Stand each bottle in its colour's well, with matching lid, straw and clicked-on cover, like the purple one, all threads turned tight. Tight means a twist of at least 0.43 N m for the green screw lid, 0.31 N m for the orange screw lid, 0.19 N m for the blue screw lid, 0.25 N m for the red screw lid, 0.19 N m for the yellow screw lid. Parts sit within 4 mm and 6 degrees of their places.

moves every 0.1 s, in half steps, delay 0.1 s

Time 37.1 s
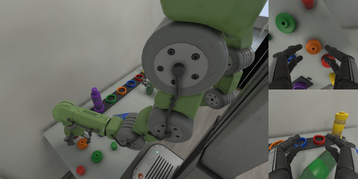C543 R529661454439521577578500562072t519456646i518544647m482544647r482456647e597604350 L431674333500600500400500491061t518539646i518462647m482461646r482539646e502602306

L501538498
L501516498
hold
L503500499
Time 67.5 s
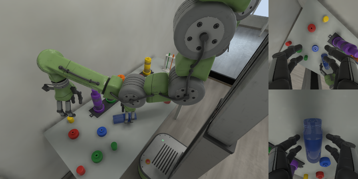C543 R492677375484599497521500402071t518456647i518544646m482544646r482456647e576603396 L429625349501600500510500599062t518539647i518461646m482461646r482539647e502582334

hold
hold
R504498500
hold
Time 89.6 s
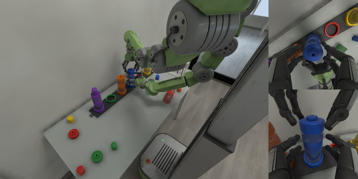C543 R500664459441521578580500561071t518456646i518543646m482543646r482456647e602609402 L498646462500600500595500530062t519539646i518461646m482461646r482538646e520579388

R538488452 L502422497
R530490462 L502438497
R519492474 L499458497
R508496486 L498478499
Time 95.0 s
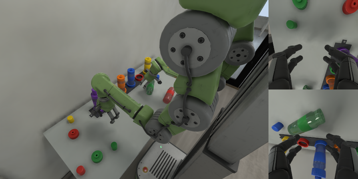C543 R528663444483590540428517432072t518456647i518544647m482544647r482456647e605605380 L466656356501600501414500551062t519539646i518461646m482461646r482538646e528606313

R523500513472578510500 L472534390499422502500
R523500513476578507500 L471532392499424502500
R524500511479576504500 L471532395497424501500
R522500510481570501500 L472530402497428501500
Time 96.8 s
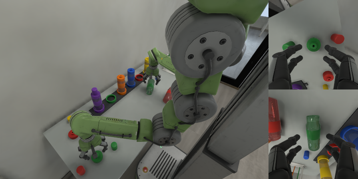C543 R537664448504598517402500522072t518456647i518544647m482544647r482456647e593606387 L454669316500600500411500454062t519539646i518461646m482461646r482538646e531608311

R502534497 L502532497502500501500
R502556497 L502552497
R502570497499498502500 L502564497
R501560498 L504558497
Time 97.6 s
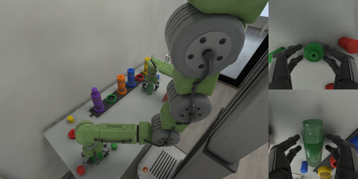C543 R537680448504599517402500521072t518456647i518544647m482544647r482456647e593607388 L454684316500600501411501454062t519539646i518461646m482461646r482539646e530609311

R503498499
Rt500503500i500498500m500497500r500503500 Lt500497500i500503500m500503500r500497500
R502502501t500508500i500492500m500492500r500508500 L500500500t500492500i500508500m500508500r500492500
Rt500512500i500488500m500488500r500512500 L500502500t500488500i500512500m500512500r500488500
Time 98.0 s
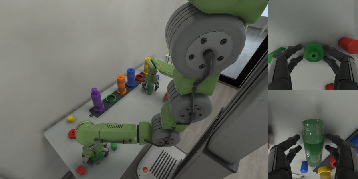C543 R537680448503599517402500521069t518458647i518543647m482543647r482457647e593607388 L454684316500600501411500454059t519537647i518462646m482462646r482537646e530609311

Rt500512500i500488500m500488500r500512500 Lt500488500i500512500m500512500r500488500
R501500498t500503499i500496499m500496499r500504499 Lt500496499i500506499m500506499r500494499
Rt500512497i500481496m500481496r500518496 Lt500487496i500520494m500519495r500482495
R504498497t500523493i500466489m500466489r500533489 Lt500477491i500534486m500533487r500468487
R503484499t500529490i500459484m500459484r500540484 L503490499t500473489i500539483m500538483r500462483
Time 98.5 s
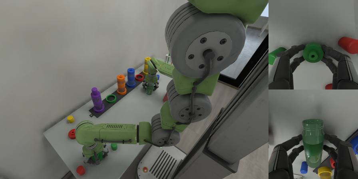C543 R537681448503599517402500521052t518466646i518535647m482534646r482466646e593607388 L454685316500600501411500454042t519529646i518471646m482471646r482528646e530609311

R501464498500498500500 L503478499
R498438492504482500500 L502458501
R495420481508462502500r500539485 L505444507500498500500
R492428468512440502500 L511438525500492500500
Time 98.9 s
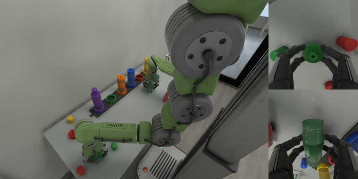C543 R537674447502598518401499516049t518468646i518533646m482533646r482467646e595607386 L454680316500600501411500454039t520527646i518472646m482473646r482527646e531608311

R487446461518422501500 L519442545500488500500
R485460457523414499500 L522448560500482500500
R482464458526412498500 L524456568501478498500
R477468460530414496500 L525460571501478498500
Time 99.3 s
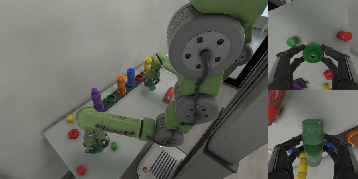C543 R534661440490595528406500465049t518468646i518533646m482533646r482467646e604605380 L457668324499600500415499447039t520527646i518472646m482473646r482527646e534607311

R469474460532416492500 L525460571501478498500
R464480462535418490500 L523460570501476498500
R460484464541420488500 L520462571501476498500
R457488467544422488500 L517462573501476498500
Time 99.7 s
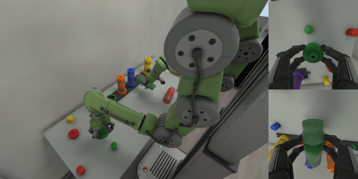C543 R528656433476590537438515423049t518468646i518533646m482533646r482467646e614603378 L462661337500600500424500435039t520527646i518472646m482473646r482527646e533607310

R455492470545424484500 L516462575500476500500
R453496474547428481500 L511462575500476500500
R450496475552430481500 L508464576503476499500
R450500475555432480500 L504464575503476499500
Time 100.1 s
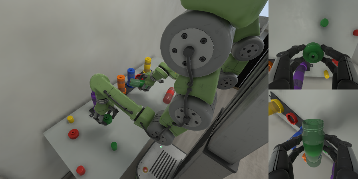C543 R517653426460578548497552414049t518468646i518533646m482533646r482467646e618602383 L466652355499600499438499421039t520527646i518472646m482473646r482527646e528606313

R449500476557434476500 L504466575501478498500
R447500480559438476500 L501466576501478498500
R446500482562440475500 L497466576500476500500
R447502484565444474500 L494466577502476501500
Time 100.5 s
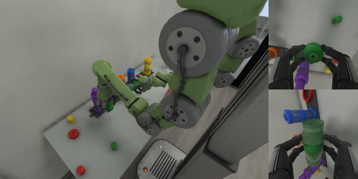C543 R505653421447564556542577452049t518468646i518533646m482533646r482467646e615604387 L466645371500600499453500412039t520527646i518472646m482473646r482527646e520604321

R448502487567448471500 L494466577502476501500
R447502489569452470500 L494468577501478498500
R446500491571456471500 L491468575501478498500
R446500491572460469500 L491468575502476501500e467468559
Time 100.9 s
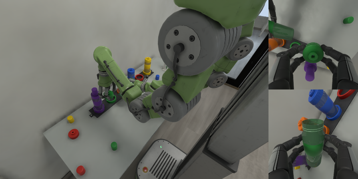C543 R494653419438550560565576505049t518468646i518533646m482533646r482467646e607606388 L465639386500600499467499406039t520527646i518472646m482473646r482527646e512600333

R445500492575462468500 L491468575502476501500e470466559
R444502494576466467500 L491468575502476501500e472466560
R440502497575472468500 L492468576502478501500
R426500498562480475500 L492468571502478501500
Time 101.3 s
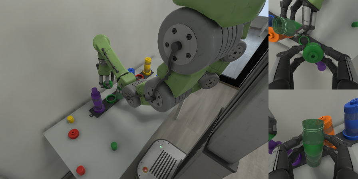C543 R480653418429530563570535563049t518468646i518533646m482533646r482467646e597607387 L462632404500600499486499401039t520527646i518472646m482473646r482527646e505593346

R415500501546486482500 L491472561502482501500
R428498501524492490500 L495482543502486501500
R453498502 L498488524502492501500i501538484m501536484r501464484
R480498498 L502492508i501538484m501536484r501464484
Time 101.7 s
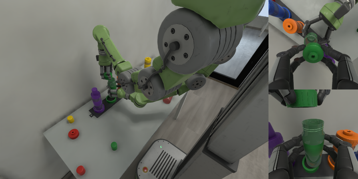C543 R464653418425517564565500576049t518468646i518533646m482533646r482467646e580607385 L460627418500600499500499400039t520527646i518472646m482473646r482527646e501587356

Li501538484m501536484r501464484
R504498497500500500500 Li501538484m501536484r501464484
Li501538484m501536484r501464484
L500500500500498500500i502538484m502536484r502464484
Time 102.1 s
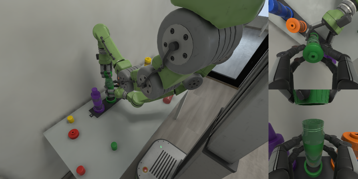C543 R461653418425518564565500576049t518468646i518533646m482533646r482467646e577606385 L461626419500600500501500400039t520527646i518472646m482473646r482527646e501586357

R500504500498500499500 L500506500500488500500i502538484m502536484r502464484
R499512497 L501514498500472500500i502538484m502536484r502464484
R500520496499500497500 L502526497500450500500t498475491i502538484m502536484r502464484
R503526495497500496500 L502536497500430500500i502538484m502536484r502464484
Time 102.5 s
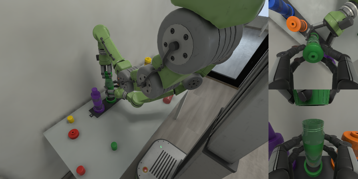C543 R461654418425519563565500576049t518468646i518533646m482533646r482467646e576606385 L460627419500600500507500400039t520527646i518472646m482473646r482527646e501587357

R502526497 L502544497500418500500i502538484m502537484r502464484
R502524497 L504546497502412501500i502537484m502537484r502464484
R501524498 L504546497502414501500i502537483m502537483r502464483
R503524499 L504542497502420501500i502537484m502537484r502464484
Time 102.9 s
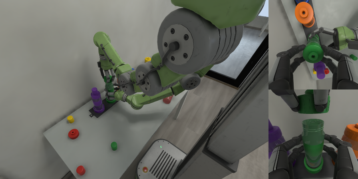C543 R461660417425520563565500576049t518468646i518533646m482533646r482467646e573606384 L460636419500600500562500421040t519527646i518472646m482473646r482527646e502590356

R502518501 L501530498500438500500i502537484m502537484r502464484
R503514499 L501520498500460500500i502537484m502537484r502464484
R501506498 L501508498502480501500i502537484m502537484r502464484
Li502537484m502537484r502464484
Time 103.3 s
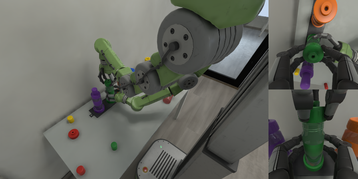C543 R461664417425520563565500576049t518468646i518533646m482533646r482467646e570605384 L460644419501600500590499456040t519527646i518472646m482473646r482527645e502592355

Li502537484m502537484r502464484
Li502537484m502537484r502464484
Li502537484m502537484r502464484
Li502537484m502537484r502464484
L503500499i502537484m502537484r502464484
L503508499i502537484m502537484r502464484
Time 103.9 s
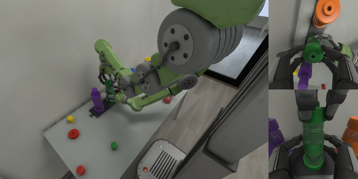C543 R461665417425521563565500576049t518468646i518533646m482533646r482467646e570605384 L460644418500600501591500459040t519527646i518472646m482473646r482527645e502592354

L503516499i502537484m502537484r502464484
L501518498i502537484m502537484r502464484
L501518498500508500500i502537484m502537484r502464484
L501512498500546500500i502537484m502537484r502464484
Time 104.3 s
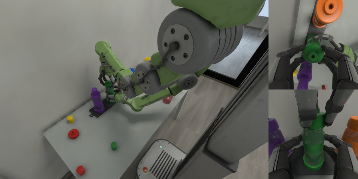C543 R461665417425521563565500576049t518468646i518533646m482533646r482467646e570605384 L461647419500600500591500459040t519527646i518472646m482473646r482527645e503592354

L503504499500586500500i502537484m502537484r502464484
L503502499500608500500i502537484m502537484r502463484
L503502499500614500500i502537484m502537484r502463484
L501502498500616500500i502537484m502537484r502463484
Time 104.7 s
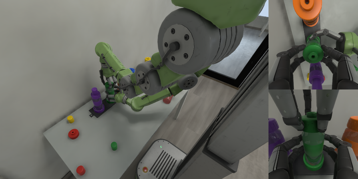C543 R461665417425521563565500576049t518468646i518533646m482533646r482467646e569605384 L461648418500600500560500420039t519527646i518472646m482473646r482527645e503592354

L503502499500616500500i502537484m502537484r502463484
L503502499500616500500i502537484m502537484r502463484
L503502499500616500500i502537484m502537484r502463484
L503502499500614500500i502537484m502537484r502463484
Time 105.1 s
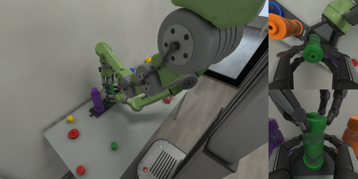C543 R461665417425521563565500576049t518468646i518533646m482533646r482467646e569605384 L460648419500600500481500402039t519527646i518472646m482473646r482527645e503592354

L501502498500614500500i502537484m502537484r502463484
L501502498500616500500i502537484m502537484r502463484
L504502497500616500500i502537484m502537484r502464484
L504502497500616500500i502537484m502537484r502464484
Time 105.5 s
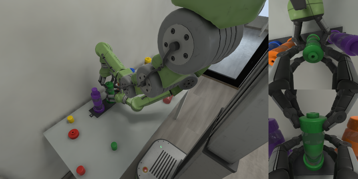C543 R461665417425521563565500576049t518468646i518533646m482533646r482467646e569605384 L460649419500600500421500438039t519527646i518472646m482473646r482527645e503591354

L503502499500616500500i502537484m502537484r502464484
L501502498500614500500i502537484m502537484r502464484
L501502498500614500500i502537484m502537484r502464484
L501502498499614502500i502537484m502537484r502464484
